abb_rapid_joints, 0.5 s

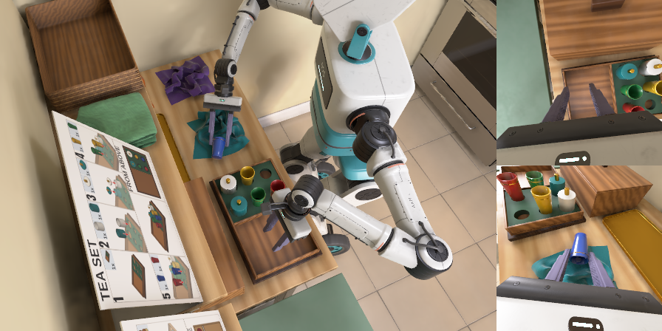R joints 78 41 -104 103 96 -28 -28, 459 2 34, 13 70 -70, 98 -18 0, 47. L joints 94 103 -84 139 -96 88 -125, 315 412 159, 24 9 -97, 34 -94 0, 50. Torso joints 288. Base. Camera 435 778 1230, -5 -49 -87, -100 6 3
T_ROB_R: MoveAbsJ [78.1,40.9,-104.2,103.1,96.5,-27.6,-28.4], vmax, fine, tool0;
T_ROB_R: g_MoveTo 46.8;
T_ROB_L: MoveAbsJ [93.7,103.1,-84.4,138.5,-95.8,88.1,-124.8], vmax, fine, tool0;
T_ROB_L: g_MoveTo 50.4;
Set_torso [288.0];
Set_base [0.0,0.0,0.0];

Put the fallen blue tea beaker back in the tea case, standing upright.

T_ROB_R: MoveAbsJ [83.5,42.3,-103.8,106.9,98.2,-30.1,-26.5], vmax, fine, tool0;
T_ROB_R: g_MoveTo 34.7;
T_ROB_L: MoveAbsJ [93.6,103.2,-84.6,138.6,-96.0,87.9,-124.7], vmax, fine, tool0;
Set_torso [289.3];
